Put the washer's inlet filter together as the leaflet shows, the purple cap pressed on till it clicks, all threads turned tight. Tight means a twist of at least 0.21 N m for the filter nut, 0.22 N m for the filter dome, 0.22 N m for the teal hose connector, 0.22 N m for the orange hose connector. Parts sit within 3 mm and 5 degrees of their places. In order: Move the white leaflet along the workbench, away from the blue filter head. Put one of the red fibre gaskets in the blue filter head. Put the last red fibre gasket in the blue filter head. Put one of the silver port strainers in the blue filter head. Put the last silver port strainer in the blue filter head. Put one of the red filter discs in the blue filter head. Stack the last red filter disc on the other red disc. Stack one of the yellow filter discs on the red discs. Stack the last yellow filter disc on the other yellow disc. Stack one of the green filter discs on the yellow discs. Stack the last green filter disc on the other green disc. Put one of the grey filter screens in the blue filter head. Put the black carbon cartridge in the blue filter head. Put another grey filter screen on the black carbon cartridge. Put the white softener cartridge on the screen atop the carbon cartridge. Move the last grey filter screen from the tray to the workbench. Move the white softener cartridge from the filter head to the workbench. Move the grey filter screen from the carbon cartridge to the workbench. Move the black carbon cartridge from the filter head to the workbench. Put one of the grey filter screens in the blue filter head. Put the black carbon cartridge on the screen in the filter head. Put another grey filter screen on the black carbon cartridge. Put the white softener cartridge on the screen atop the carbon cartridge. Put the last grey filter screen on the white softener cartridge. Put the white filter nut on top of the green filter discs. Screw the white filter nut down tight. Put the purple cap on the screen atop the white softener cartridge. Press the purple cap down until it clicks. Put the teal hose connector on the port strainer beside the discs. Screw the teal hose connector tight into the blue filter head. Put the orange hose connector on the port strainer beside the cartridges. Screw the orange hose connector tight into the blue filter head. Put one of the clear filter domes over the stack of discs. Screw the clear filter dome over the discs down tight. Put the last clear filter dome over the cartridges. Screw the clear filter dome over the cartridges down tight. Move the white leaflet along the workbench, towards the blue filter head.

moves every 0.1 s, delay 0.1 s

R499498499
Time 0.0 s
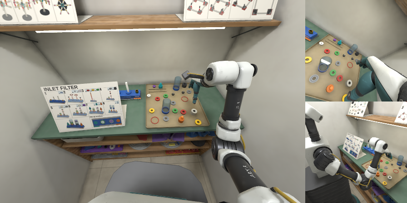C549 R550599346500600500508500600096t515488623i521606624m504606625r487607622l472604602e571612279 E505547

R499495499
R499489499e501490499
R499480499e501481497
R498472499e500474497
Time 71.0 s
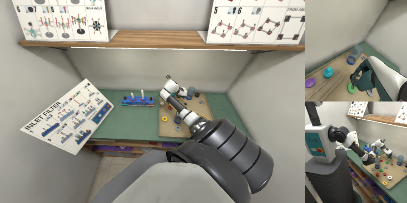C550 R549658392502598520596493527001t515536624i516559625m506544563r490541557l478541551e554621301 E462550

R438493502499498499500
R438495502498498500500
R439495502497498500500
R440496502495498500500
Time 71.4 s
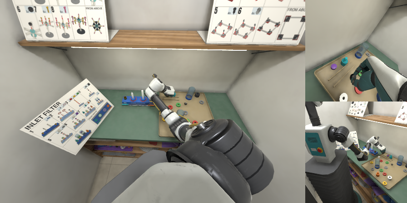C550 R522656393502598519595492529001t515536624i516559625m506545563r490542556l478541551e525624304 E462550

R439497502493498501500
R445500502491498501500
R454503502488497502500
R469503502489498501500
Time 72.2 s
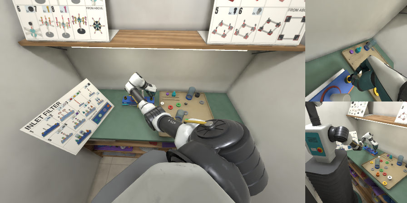C550 R493657394501600500594499534001t515536624i516559625m506545563r490542556l478541551e502612311 E462550

hold
hold
R500500499
R500502499
R500505499
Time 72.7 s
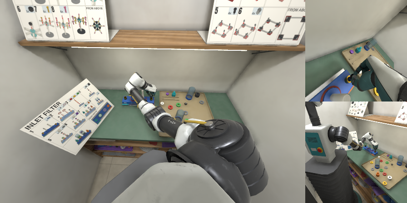C550 R493657394500600500594500534001t515536624i516559625m506545563r490542556l478541551e502612311 E462550

R500506499
R500507498
R500507498
R500507498
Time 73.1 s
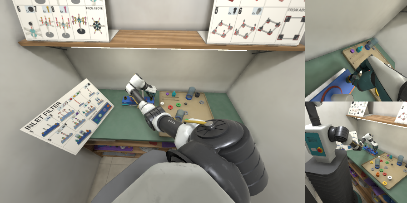C550 R493661394500600500594500534001t515536624i516559625m506545563r490542556l478541551e501612311 E462550

R499506499
hold
hold
hold
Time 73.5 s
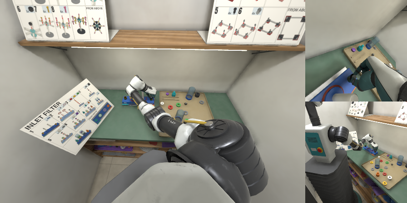C550 R493663394500600500594500534001t515536624i516559625m506545563r490542556l478541551e501612311 E462550

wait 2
R501498498
hold
R501498498
hold
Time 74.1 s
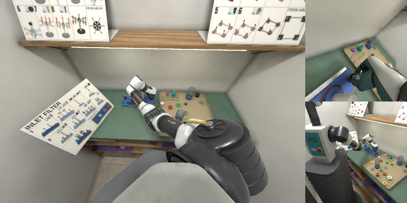C550 R493663394500600500594500534001t515536624i516559625m506545563r490542556l478541551e501612311 E462550

hold
Rt501504499i501495499
Rt499500500i500501500
Rt500498500i500502500
Rt500496500i499504500
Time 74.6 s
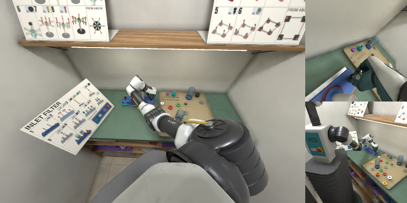C550 R493663394500600500594500534003t515535624i516560626m506545563r490542556l478541551e501612311 E462550

Rt500492500i499508500m500500502r500499502l500499501
Rm500500504r500497503l501497503
Ri500504500m500499504r500499506l501498505
Rm500499507r500500504
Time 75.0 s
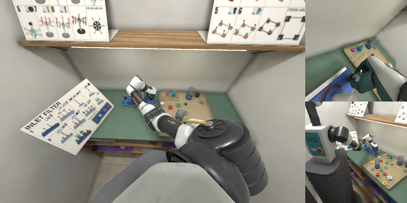C550 R493663394500600500594500534013t515528624i515567626m507545565r490541558l478540552e501612311 E462550

Rm500500504r500499503l500500502
Rm500501504r500500502l500501503
R504494498m500500502r500500502
R512485497m500500502r500500502l500500502
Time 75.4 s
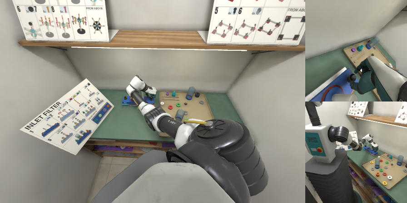C550 R493663394500600500594500534015t515526624i515568626m507544571r490539563l478539557e501612311 E462550

R526483496m500500502r500500502l500500501
R541487495
R552495494m500500502l501500501
R555498493r500500501
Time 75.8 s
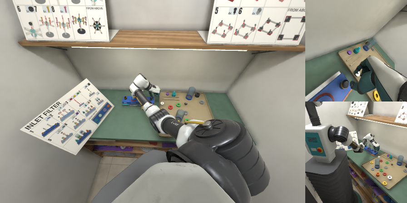C550 R503659393500600501594500534015t515526624i515568626m507544573r490540565l478540559e509616309 E462550

R554499493
R555499493
R554500494
R554501494
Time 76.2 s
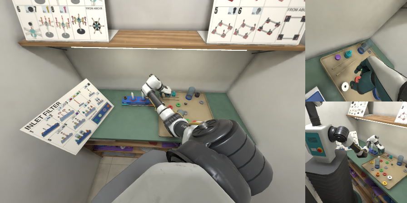C550 R527659391500600501594500534015t515526624i515568626m507544574r490540566l479539559e533622306 E462550

R554501494
R555501493
R554501493
R554501493
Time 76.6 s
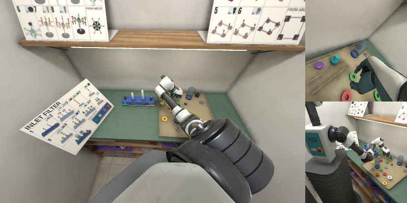C550 R548660389500600500594500534015t515526624i515568626m507544574r490540566l479539559e555619304 E462550

R550501494
R543501495
R530500496
R515499498
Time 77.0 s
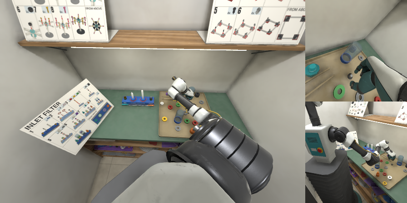C550 R567662388500600500594500534015t515526624i515568626m507544575r490540566l479539559e572610302 E462550

hold
hold
hold
hold
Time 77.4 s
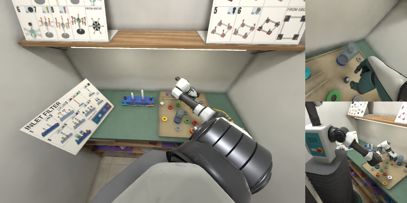C550 R569662388500600500594500534015t515526624i515568626m507544575r490540566l479539559e574610302 E462550

hold
hold
R499499500
hold
hold
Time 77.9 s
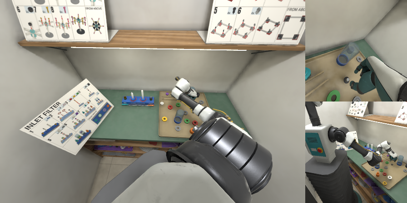C550 R569662388500600500594500534015t515526624i515568626m507544575r490540566l479539559e573610302 E462550

hold
R499509499
R499520499
R499525499
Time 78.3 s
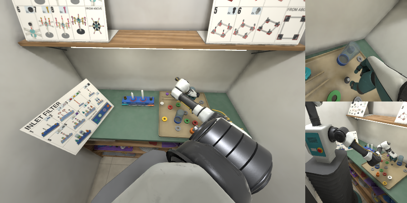C550 R569666388500600500594500534015t515526624i515568626m507544575r490540566l479539559e571612301 E462550

R499522499
R499517499
R499513499
R500506500500500500500
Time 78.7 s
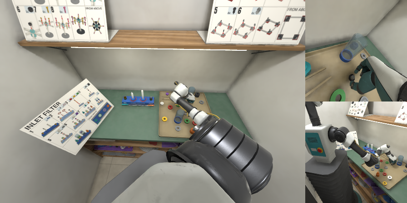C550 R569673388500600500594500534015t515526624i515568626m507544575r490540566l479539559e566616300 E462550

hold
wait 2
Rt500505500i500494500
hold
R499499499t500505500i500494500
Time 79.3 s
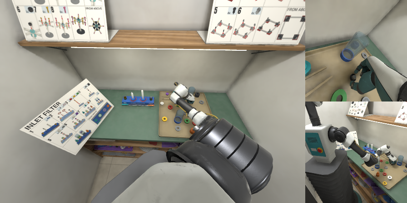C550 R569674388500600500594500534011t515529624i515565626m507544575r490540566l479539559e566616300 E462550

Rt500504500i501493500
Rt500504500i501493500
Rt500505500i500499499
Rt500502499i500495498
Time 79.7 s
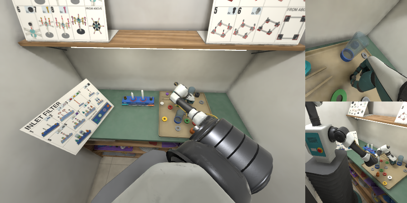C550 R569674388500600500594500534004t515532625i516558626m507544575r490540566l479539559e566616301 E462550

Rt500506498i501492497m500500498r500501498l500500499
Rt501507497i502489497m500500497r500500497l500500497
Rt501508497m500500497r500500497
R499494499500499500500i501492498m500500497r500500497l501500497
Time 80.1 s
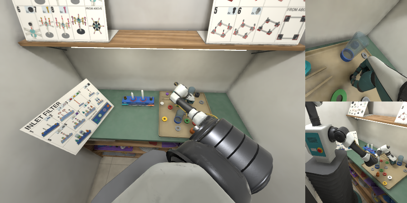C550 R569674388500600500594500534002t515533624i516557625m507544573r490540564l479540558e566616301 E462550

R499485499500498500500t501508498m500500497r500500497
R494474500500494500500m500500497r500500497l501501498
R485465501500488500500m500500497r500500497l500500498
R473462501500483500500
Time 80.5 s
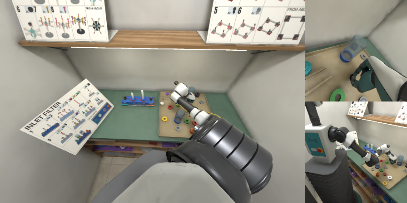C550 R568670388500600500593500537002t515533624i516557626m507544569r490540561l479540555e569614300 E462550

R462461502500481500500t501509498m500500497r500501497l500500498
R453464503500481500500
R449467504500482500500m500500497l500501498
R447471504500483500500
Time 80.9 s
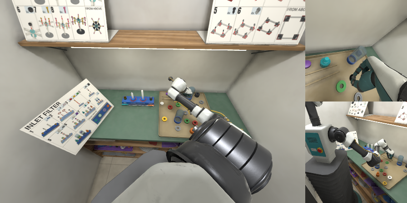C550 R555656389500600500581500558002t515533624i516557626m507544566r490541558l479540553e571612301 E462550

R446474504500484500500t501508498m500501498r500501499l500501499
R444476504500485500500
R444477503500485500500
R444479503500485500500m500500499r499502499
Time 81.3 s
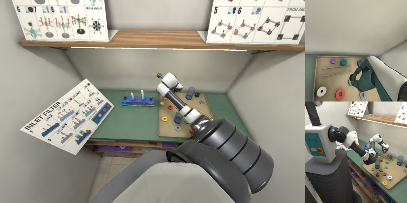C550 R531644390500600500564500577003t515533624i516557626m507545563r490542556l478541551e551620304 E462550

R443480504500485500500
R443482504500486500500
R442483503500486500500
R443485503500485500500
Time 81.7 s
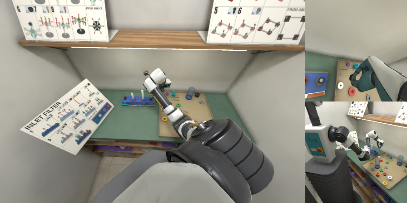C550 R512638392501600500550500587003t515533624i516557626m507545563r490543556l478541551e534623305 E462550

R443487503500485501500
R442489503500485501500
R441491503501485501500
R440493503501484500500
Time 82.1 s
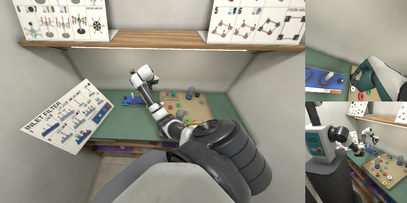C550 R487633393500600499529500596003t515533624i516557626m507545563r490543556l478541551e510620305 E462550

R440496503501484500500
R441500503500484500500
R441505503500483501500
R443510502501482501500
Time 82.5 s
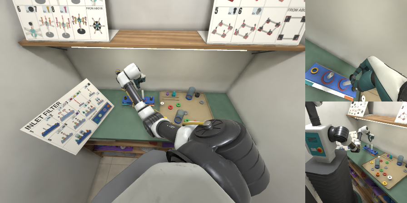C550 R464633395501600500508500600003t515533624i516557626m507545563r490543556l478541551e495613305 E462550

R445517502501481501500
R451527502500481501500
R459536502500482501500
R470542501501484501500
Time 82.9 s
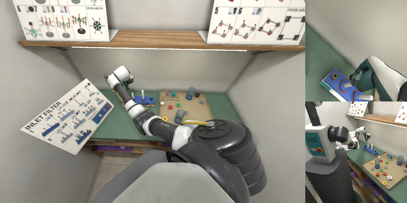C550 R443641396501600499482501598003t515533624i516557626m507545563r490543556l478541551e488608305 E462550

R483542500501486501500
R493532499501491501500
R499518499
R500506499500499500500
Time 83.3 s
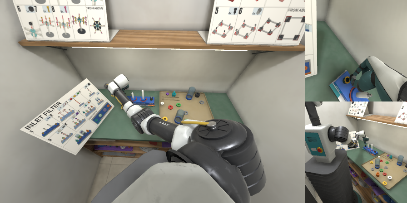C550 R436655396500600500467500594003t515533624i516557626m507545563r490543556l478541551e487607305 E462550

hold
hold
hold
hold
hold
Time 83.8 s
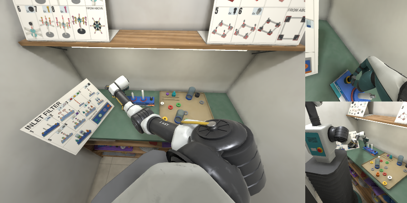C550 R436657396500600500466500594003t515533624i516557626m507545563r490543556l478541551e487607306 E462550

R501498498
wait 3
R500500498
R500502499
R500504499
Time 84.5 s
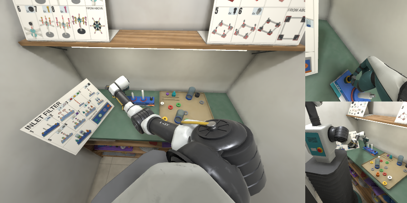C550 R437657396500600500466500594003t515533624i516557626m507545563r490543556l478541551e487607305 E462550

R500505499
R500507498
R500508498
R500507498
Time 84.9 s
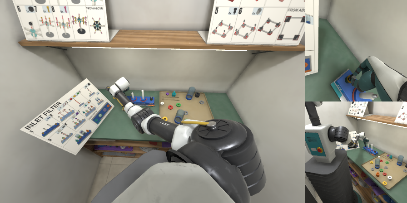C550 R437660396500600500466500594003t515533624i516557626m507545563r490543556l478541551e487607305 E462550

R500506499
R500504498
hold
hold
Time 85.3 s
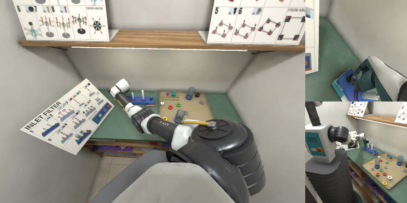C550 R437663396501600500466500594003t515533624i516557626m507545563r490543556l478541551e487607306 E462550

hold
hold
hold
R499498498
hold
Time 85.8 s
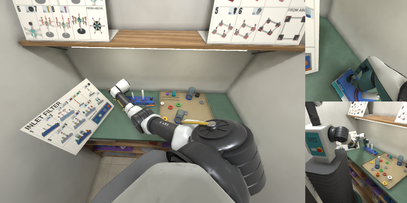C550 R437663396500600500466500594003t515533624i516557626m507545563r490543556l478541551e487607305 E462550

hold
hold
Rt501504499i501496499
Rt501500500i500499500
Rt500498500i500502500
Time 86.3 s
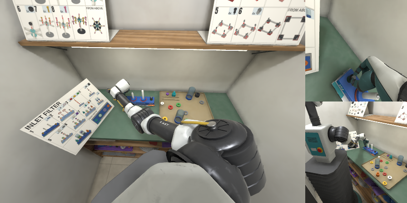C550 R436663396500600500466500594003t515533624i516557626m507545563r490543556l478541551e487607306 E462550

Rt500496500i500504500
Rt500492500i499510499m500500502r500499502l500499502
Rt500494500m500497504r501497503l500499504
Rt500498500i499505500m500500505r500499505l500499503
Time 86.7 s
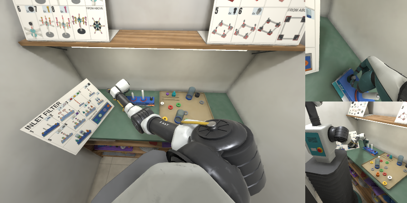C550 R436663396500600500466500594010t515529624i516562626m507545563r490543556l478541552e487607306 E462550

Rm500498505r500499503l501499505
R500493499i500499500m499500507r500501505
R500483499t500501500l501499504
R500475499l500500502
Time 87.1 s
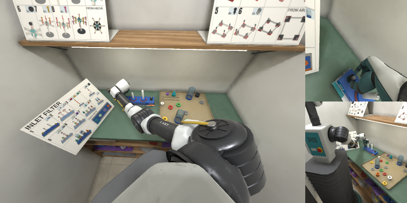C550 R436662396500600500466500594014t515527624i515567626m507543570r490541562l478539557e487607306 E462550

R500473498m500501502r500500502
R500478498
Rr500499501
Rr500499501
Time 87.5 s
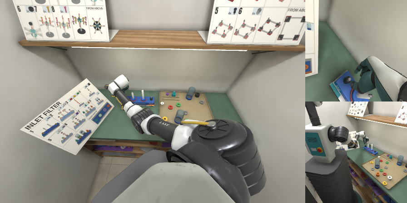C550 R436654396500600500466500594013t515527624i515567625m506544574r490541565l478539559e487607305 E462550

hold
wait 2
Rt500496501i500505501m500500504
Rt500484502i501517502m499504522
Rt500471501i504529501m498526543
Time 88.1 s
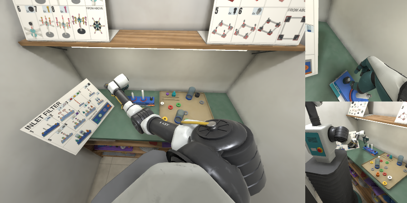C550 R436653396500600500466500594017t515525625i515570626m506543577r490540566l478539559e487607305 E462550

Rt500467498i508531498m497548544
Rt500476496i506521496m501557526
Ri505510498m502535507
Ri502503499m502518500
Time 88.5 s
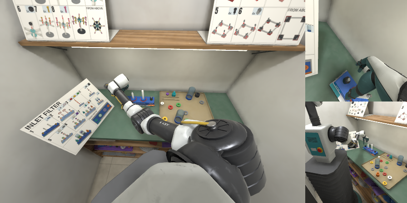C550 R436653396500600500466500594094t515490624i522603625m505596626r490540566l478539559e487607305 E462550

hold
hold
hold
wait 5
R512490500503500501500t500517502i500485501m501488500
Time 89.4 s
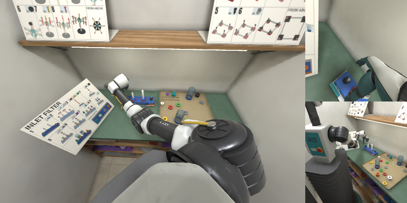C550 R436653396500600500466500594096t515488623i524606624m506606626r490540566l478539559e487607305 E462550

R525482501505500502500
R538476503505500502500t500514501i500488500m500489500
R544474504504500501500t500510500i500489500m500489500
R548474504504500501500t500511500i500488500m500489500
